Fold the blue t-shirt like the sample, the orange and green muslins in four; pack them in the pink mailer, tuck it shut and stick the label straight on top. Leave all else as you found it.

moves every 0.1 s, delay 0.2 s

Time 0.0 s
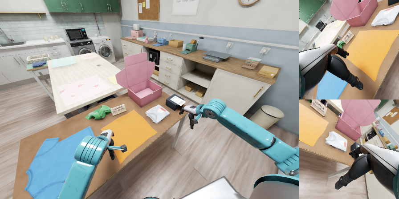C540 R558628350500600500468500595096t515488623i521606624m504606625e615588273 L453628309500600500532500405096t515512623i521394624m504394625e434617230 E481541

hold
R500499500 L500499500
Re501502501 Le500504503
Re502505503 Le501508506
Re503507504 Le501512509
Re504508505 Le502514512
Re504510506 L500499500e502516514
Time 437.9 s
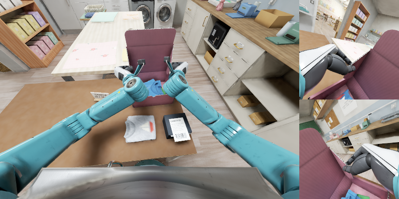C554 R530583366464537586592500538000t516536624i517552626m507544563e577599277 L474584359520537591598500479000t517462624i517448625m506455563e430595282 E500554

R498513491 L505513492
R498514491499498500500 L505514492500502500500
R498515491500498500500 L505514493500501500500
R498515492 L505514493
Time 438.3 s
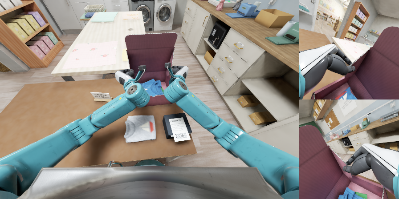C554 R531587362464536586592500539000t515536624i517552626m507544563e579601273 L475588355520535592598500479000t516462624i517447626m506455563e431599278 E500554

R498514493 L504513494500502500500
R498512494499499500500 L504512495e500506491
R498509497 Le501505493
R498506499
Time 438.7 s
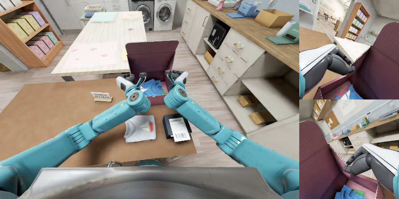C554 R531591359464534587592500539000t515536624i517552626m507544563e580603269 L475591353519533592598500479000t516462624i517447626m506455563e430601274 E500554

L503503501
hold
hold
R498506499 L504505500
R498509498e504500498 L504508499
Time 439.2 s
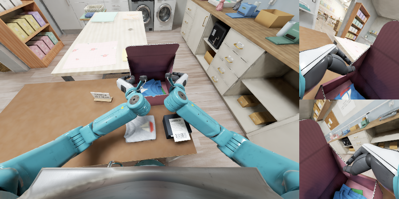C554 R531592358464534587592500539000t515536624i517552626m507544563e580603269 L476592352520533592598500479000t516462624i517447626m506455563e431602273 E500554

R499511497499498500500e505500497 L504510498
R499512496 L504511497499503500500
R498513496499499500500t501514495i501491497 L504512497500503500500
R498513496500499500500 L503512497e500506489
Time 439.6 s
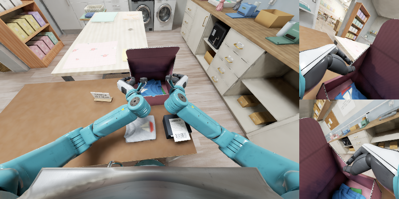C554 R532595357463533587592500539000t515536624i517551626m507544563e582603267 L476595351520533592598500479000t516462624i517447626m506455563e430603272 E500554

R499514496 L503513496500502500500e502508487
R500515495500498500500 L503513496501501500500e502508487
R500515496 L503514496501501500500
R499515496500499500500 L503514496
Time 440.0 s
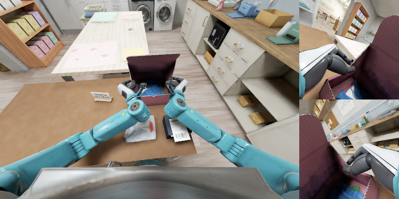C554 R532600354463531587592500539000t515536624i517552626m507544563e583605264 L476600348520531593598500479000t516462624i517447626m506455563e431606267 E500554

R499515496500499501500 L503514496500502500500
R499515496500499500500 L503514497501502500500
R499514497500499500500 L503513497
R500514497500499500500 L502513497501501500500
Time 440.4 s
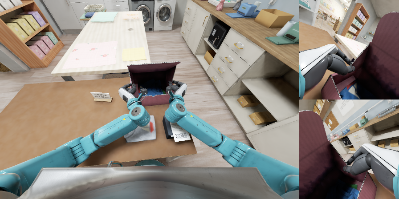C554 R532604353462529588592500539000t515536624i517551626m507544563e584606260 L476604347521529593598500478000t516462624i517447626m506455563e430607264 E500554

R500513498500499500500 L502512498
R499511498e502500498 L502511498e501503492
R499510498500500500500e502499499 L502509499500501500500e503504490
R500509499 L501508499e503504491
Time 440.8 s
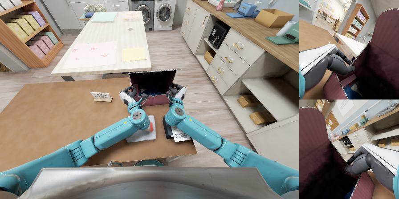C554 R532609352462528588592500540000t515536624i517551626m507544563e585606258 L476609346521528594598500478000t516462624i517447626m506455563e430608261 E500554

R500506499500499500500 L501505500500501499500e501502495
Le500501498
L501501500500501500500
R499501500
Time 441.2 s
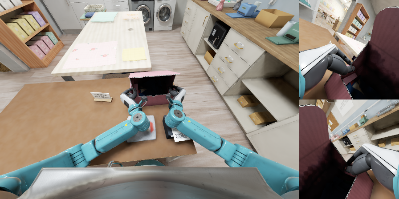C554 R533611352462527588592500540000t515537624i517551626m507544563e585606258 L477610346522527594597500478000t516462624i517447626m506455563e431609259 E500554

hold
R500501500t501507498i501496499 Lt500494498i500506498
R501501500t501500500i500501500 Lt499500500i500501500
R503501501t500499500 L500500500t500501500i500499500
R504500501t500498500i500501501 L499500500t500502500i500499500
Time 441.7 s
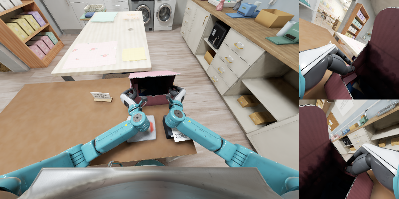C554 R533611352462527588592500540000t515536624i517552626m507544563e585606258 L477610346522527594597500477000t516463624i516447626m506455563e431609258 E500554

R504500501t499499500i499503501 Lt500502500i500498500
R503500501t500498500i499504501 Lt500503500i500497500
R502500500t500492500i498513499m500499504 Lt500508500i499490499m500500502
Rt500487500i498521498m500498507 Lt500513500i499483498m500501507
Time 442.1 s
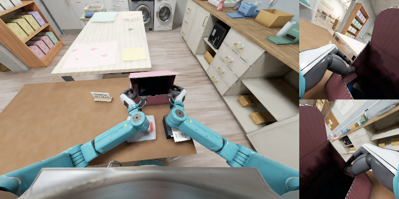C554 R534611352461528588592500540001t515534625i516555627m507544563e587606258 L476610345522527594597500477001t515465624i516443626m506455563e431609258 E500554

R501500498t500485500i499525495m500499504 L500500498t500514500i499479497m500500505
R503499495t500490500i500521495m500500506 L499499495t500509500i499482497m500500503
R505497490t500497500i500504500m500501505 L498497489i500495500m500500505
R506495485t500501500i500495503m500501505 L497495483t500501500i500503502
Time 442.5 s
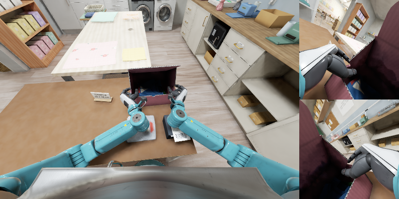C554 R535611351461528588592500540024t515521625i515576624m507543568e588606257 L476610345522527594597500477022t515478625i515426624m506456569e430610258 E500554

R507494481i500492503 L496494480i500506502m500501505
R508494480 L495494480
R507495483i500497500m500500501e511498491 L496495482e498504485
R505496488e508497494 L498497486i500501500e501504484
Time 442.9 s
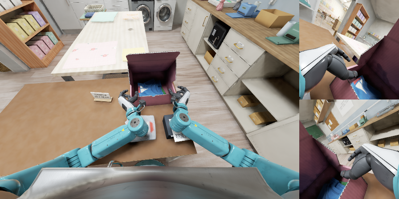C554 R537609344461528588592500540025t515520625i515575625m507544573e592606251 L475608338522527594597500477024t515480624i515425625m506457574e428611253 E500554

R503498493i500499500e504499496 L499498492e502503489
R501499497e501500498
hold
hold
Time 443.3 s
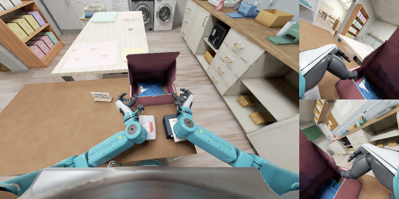C554 R539607340461528588592500540024t515520625i515573625m507544574e594605250 L474607333522527594597500477024t515480625i515426625m506457574e428612248 E500554

R500500500
Rt500499500i500501500 L499499500t500503500i500497500
R498497498501499498500 L496498501499502501500t500509500i500491500
R497494496501498496500 L492498501499505502500t500514500i500486500
R496492494502498494500 L489497501499506502500t500517500i500483500
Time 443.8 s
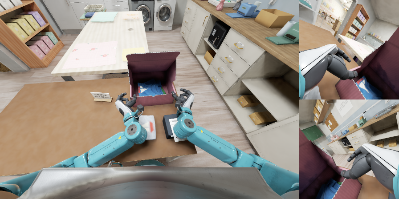C554 R539607340461528588592500540024t515520625i515574625m507544574e594605249 L474607333523527594597500477025t515481625i515425625m506457574e427612248 E500554

R495491494502498493500 L488496501498507502500t500518500i500482500
R494490493502497493500 L487494502498508503500t500518499i500486500
R493489493502496492500 L486494502498509504500t500514498i500487498
R493488492502496491500 L484494502498510504500
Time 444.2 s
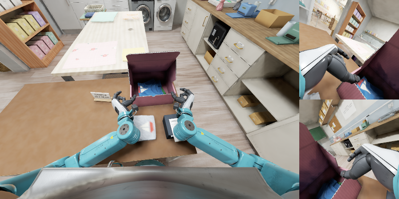C554 R537603337461529587589489544025t515519625i515574625m507544574e595605250 L469605333531531590594503466061t515504625i515401625m506457574e417609248 E500554

R493487492503496491500e504496505 L484495503498511503500
R492486492503496491500 L484495505497511504500
R491485492503496490500 L484494507497511504500
R489483492503495489500 L484494508497512504500e464474505
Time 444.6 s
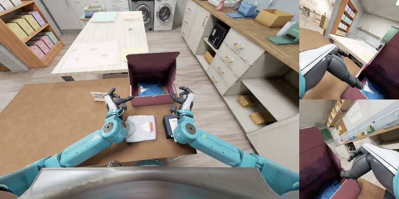C554 R534598333460531586584476548025t515519625i515574625m507544574e596604251 L463603334543536583587507452071t515512623i515396624m506457574e404603247 E500554

R488481492503495489500 L484495509497513504500e464470506
R487480492503495489500 L485496512497513505500e467469505
R487479493503495489500 L486497514497513505500e472470505
R486478493504495488500 L487497515497513505500e475470506
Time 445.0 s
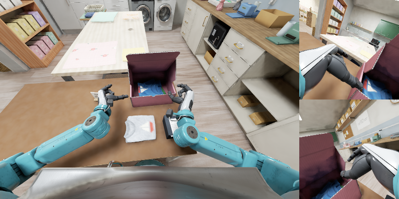C554 R529590330459534585576461552025t515519625i515574625m507544574e596603254 L457601338555543572577509436071t515512623i515396624m506457574e389592249 E500554

R484477494504495488500 L488498517497513505500
R483476496503494488500 L489499519496514505500
R482476497503494488500 L491499520496514504500
R481476498504494488500e489496521 L493500521497514505500
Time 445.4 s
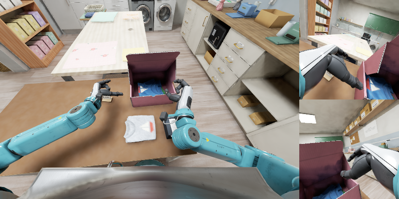C554 R523580327459537583563446555025t515519625i515574625m507544574e593603259 L452601345564550558562511422071t515512623i515396624m506457574e380580252 E500554

R481476499504495488500e488494523 L495501522497514505500
R481477502503495488500 L497502523497514505500
R480478503503494488500 L499503522497513505500
R480479505504494488500 L502504522496513505500
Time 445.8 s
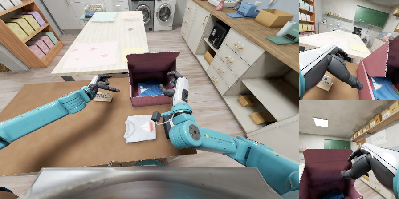C554 R516572327460540583550434556025t515519625i515574625m507544574e587601268 L450601352570556544546511412071t515512623i515396624m506457574e378571259 E500554

R480480507504495489500 L504504522496513505500
R480482509503495489500 L506505521497513504500
R481484510503495489500e490485524 L508506520497513504500
R482486511503495490500 L509506519497512504500
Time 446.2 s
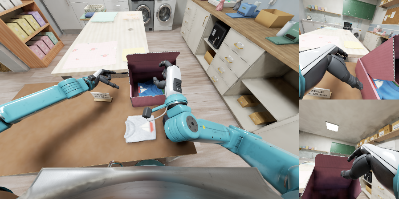C554 R507563329461542582534424556025t515519625i515574625m507544574e581597277 L451603361573563527528509404071t515512623i515396624m506457574e380564269 E500554

R483488512502495490500 L509506517497511504500
R486491510502496492500 L507505513497509504500
R490494508502498495500 L504503510498506503500e515473522
R492495506501498496500 L504503509499504503500e511494512
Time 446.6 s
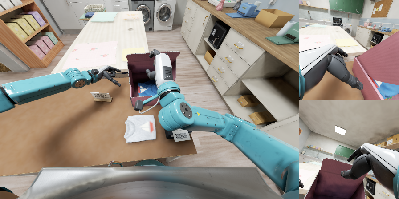C554 R499557334462545581518418554025t515519625i515574625m507544574e578591285 L455606368573568512510506401071t515512623i515396624m506457574e386550283 E500554

R493495506501498496500 L504503509499504502500
R491495508502497495500 L505505509499506502500
R488494511502497494500 L508506511498508503500
R487494513502497493500 L509506513498508503500
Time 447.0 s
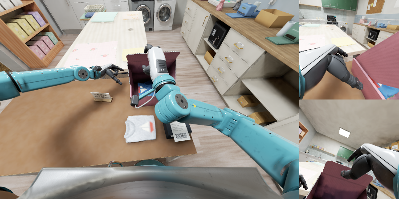C554 R496556337463546581511416553025t515519625i515574625m507544574e576588288 L457607372571570505503504400071t515512623i515396624m506457574e390553286 E500554

R487494513502497493500 L510506513498508503500
R488494511502497493500e497486512 L509506511499507503500
R490495510501497494500 L508504510499506502500
R493497507501498496500 L505503507499505502500
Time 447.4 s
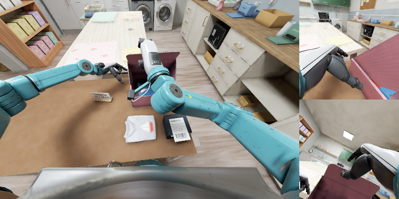C554 R490553342464547580500414551025t515519625i515574625m507544574e574583293 L461610377568573495491501400071t515512623i515396624m506457574e398559291 E500554

hold
R499499500
L500500500
hold
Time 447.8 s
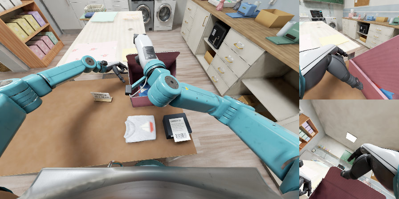C554 R488552344465548580495413550025t515519625i515574625m507544574e574581294 L462611379566574490485500401071t515512623i515396624m506457574e402560294 E500554

hold
hold
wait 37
R500502501 L502502501500501500500
R499504503 L504505502500503500500
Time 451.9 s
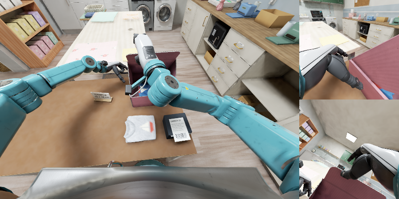C554 R488552344464548580495413550025t515519625i515574625m507544574e574581295 L462611379566575490485500401071t515512623i515396624m506457574e402560294 E500554

R499507505 L506508503500504501500
R499508506 L506509503500504501500
R500510507500499499500 L507510502500505501500
R499511507 L508510501500505501500
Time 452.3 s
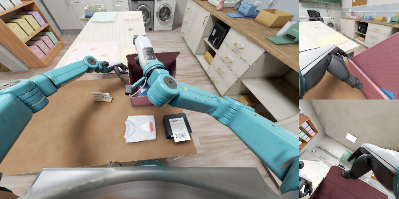C554 R488554346465548580495413550025t515519625i515574625m507544574e574582294 L464614380565575487481500402071t515512623i515396624m506457574e407563295 E500554

R500511507 L508510500500505501500
R499509506 L507509499500505501500
R499507505 L506508498501504501500
R499504504 L505506498501503501500
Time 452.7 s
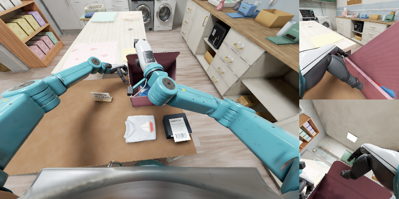C554 R487559349464548580494413550025t515519625i515574625m507544574e575583293 L468618379562576482472500404071t515512623i515396624m506457574e413565298 E500554

R500502502 L503503499
hold
hold
hold
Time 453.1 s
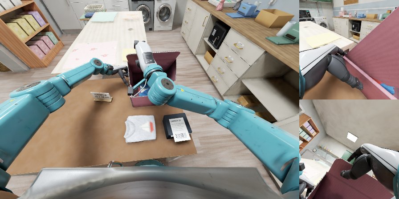C554 R487560350464548580494413550025t515519625i515574625m507544574e575584292 L469620379562577481471500404071t515512623i515396624m506457574e415566298 E500554

Lm500499500
hold
Rt500504500i500497500 Lm499499500
Rt500506500i500495500
hold
Rt500505500i500495500
Rt500505500i500495500
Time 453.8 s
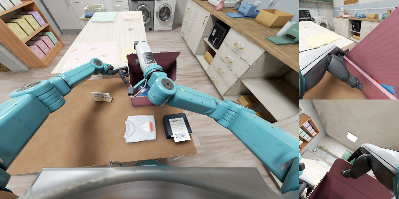C554 R487560350464548580494413550018t515524625i515570625m507544574e575584292 L469620379562577481471500404072t515512623i515395624m506456574e415566298 E500554

Rt500505500i500495500 Lm500501500
Rt500505500i500495500
Rt500505500i500495500 Lm501501500
Rt500505500i501495500
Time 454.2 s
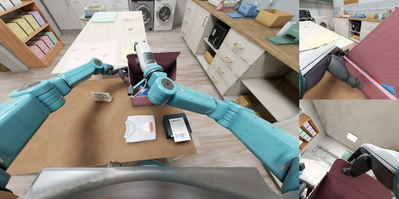C554 R487560350464548580494413550010t515529625i515565625m507544574e575584292 L469620379562577481471500404071t515512623i515395624m506456574e415566298 E500554

Rt500505500i501495500
Rt500505500i501495500
Rt499505500i500495500
Rt499506500i500495500
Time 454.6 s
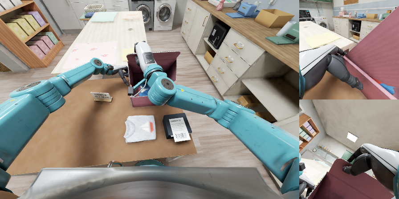C554 R487560350464548580494413550000t515536625i516558626m507544574e575584292 L469620379562577481471500404071t515512623i515395624m507457574e415566298 E500554

Rt500506500i500495500
Ri501495500
Rt501507498i501494498
Rt502515494i503485494m500500497
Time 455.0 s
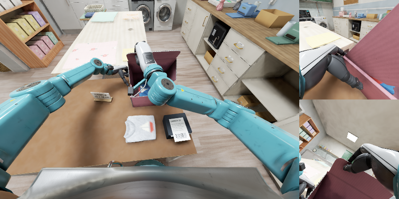C554 R487560350464548580494413550000t515538626i516556627m507544574e575584292 L469620379562577481471500404071t515512623i515395624m507457574e415566298 E500554

Rt502524489i504478489
Rt502525489i504478489m500500497
Rt502525489m500500497
Ri504478489m500500497
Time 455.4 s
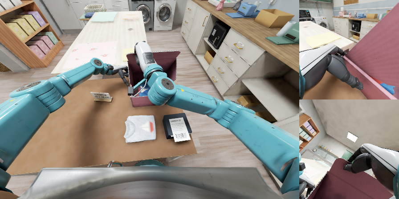C554 R487560350464549580493414550000t516541624i517553625m507544571e575584292 L469620379562577481471500404071t515512623i515395624m507457574e415566298 E500554

Rm500500497
Rm500500497
hold
Ri504478490m500500497
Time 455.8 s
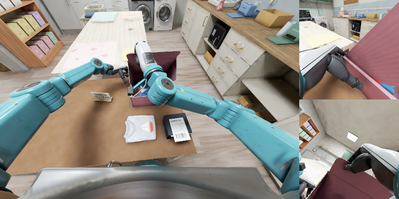C554 R487560350464549580494414550000t515541624i516553625m507544568e575584292 L469620379562577481471500404071t515512623i515395624m507457574e415566298 E500554

hold
Rm500500497
hold
hold
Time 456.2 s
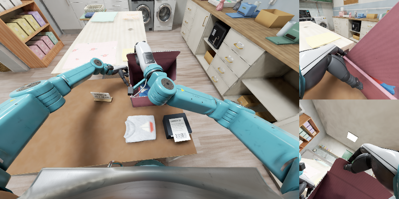C554 R487560350464549580494414550000t515541624i517553625m507544565e575584292 L469620379562577481471500404071t515512623i515395624m507457574e415566298 E500554

Rm500501499
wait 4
R499499499
hold
hold
R500500500
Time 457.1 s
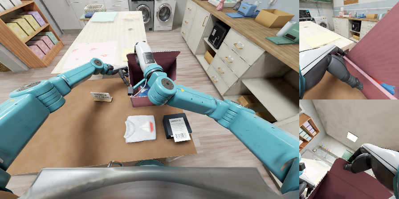C554 R487560350464549580494414550000t515541624i517553625m507545563e575584292 L469620379562577481471500404071t515512623i515395624m507457574e415566298 E500554

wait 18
Rt504524489
hold
hold
hold
hold
hold
hold
hold
hold
hold
hold
R500502496
R501504493501500501500e502502498
R501507491
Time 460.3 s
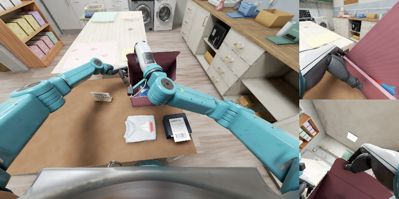C554 R487560349464548580494413550000t516541624i517554625m507545563e575584292 L469620379562577481471500404071t515512623i515395624m507457574e415566298 E500554

R501508491501500500500
R501509490502500500500
R501509489
R501510489502500500500
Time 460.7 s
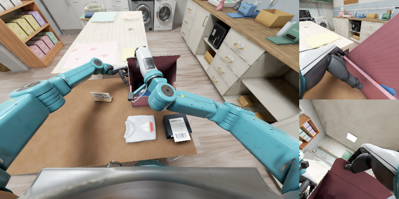C554 R487563345464547581494413548000t516541624i517554625m507545563e576586290 L469620379562577481471500404071t515512623i515395624m507457574e415566298 E500554

R501510490502500500500t503523490i504477489
R501511491502500500500
R501510492502500500500
R501510492502500500500
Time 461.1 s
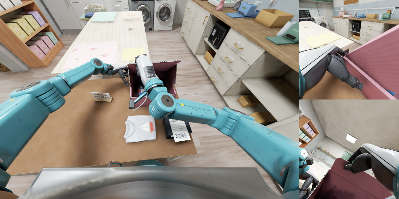C554 R488567341464544582494411546000t516542624i516553625m507545563e577590287 L469620379562577481471500404071t515512623i515395624m507457574e415566298 E500554

R501510493503500500500 L500501500
R501510495503500500500e504503495
R501510496503500500500
R501510497503500500500 L500500500
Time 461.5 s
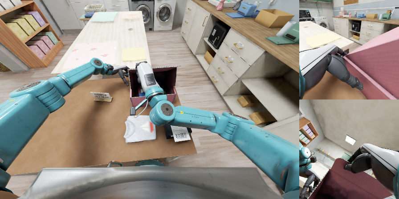C554 R488571338463540584495409541000t516542624i516554625m507545563e578592284 L469620379562577481471500404071t515512623i515395624m507457574e415566298 E500554

R501510497503500500500
R501509498503500500500
R500509499503500500500
R500508500502501500500
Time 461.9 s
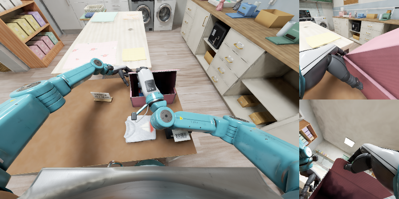C554 R489574336463536586495407537000t516542624i516554625m507545563e580594282 L469620379562577481471500404071t515512623i515395624m507457574e415566298 E500554

R500507501501501500500
Li501499500
R500503503500500500500
hold
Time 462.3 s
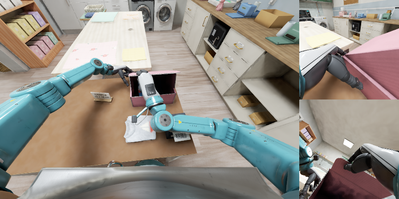C554 R489575335463534587496406535000t516542624i516554625m507545563e580595280 L469620379562577481471500404072t515512623i515394624m507457574e415566298 E500554

hold
hold
R500503502502501500500t504532484i507468482 Li500502501
R500504502504501501500t505535481i508465478
R500505501505500501500
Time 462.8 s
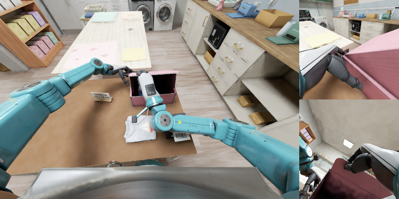C554 R489576335463533587496406534000t516542624i516554625m507545563e580595280 L469620379562577481471500404073t515512623i515393623m507457574e415566298 E500554

R500505501506500500500i508464477 Li500503501
R500506501507500500500
R500506501507500501500t505535480
R500507501506500500500
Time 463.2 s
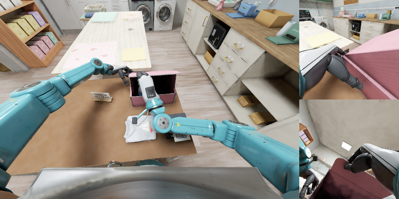C554 R489576335463526589497404527000t516542624i516553625m507545563e580596279 L469620379562577481471500404072t515512623i515394623m507457574e415566298 E500554

R500507501506501500500 Li501502501
R500508501505501500500
R500509501505500500500
R500509502504500500500
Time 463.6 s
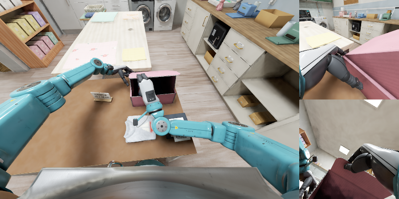C554 R489578334463517591498402518000t516543624i516554625m507545563e580597277 L469620379562577481471500404072t515512623i515394624m507457574e415566298 E500554

R500510502503500500500
R499510503503500500500e498499502
R500511504e498499503
R500510504502501500500t504534481
